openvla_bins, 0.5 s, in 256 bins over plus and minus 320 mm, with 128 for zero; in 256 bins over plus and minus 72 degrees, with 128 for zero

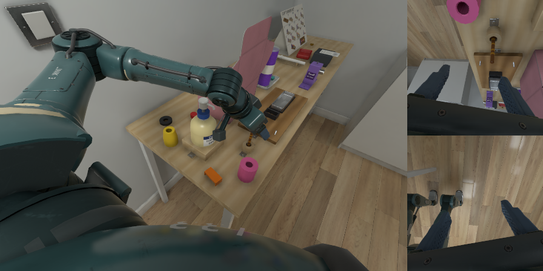R 486 204 229, -1 70 71, 94 24 -23, 84. L 149 -27 514, 52 33 79, -52 -61 60, 82. Base. Head 35 46. Camera 534, 0 -70 -72

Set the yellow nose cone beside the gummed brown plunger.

128 128 128 128 128 128 194 128 128 128 128 128 128 189 133 112 141 128 128
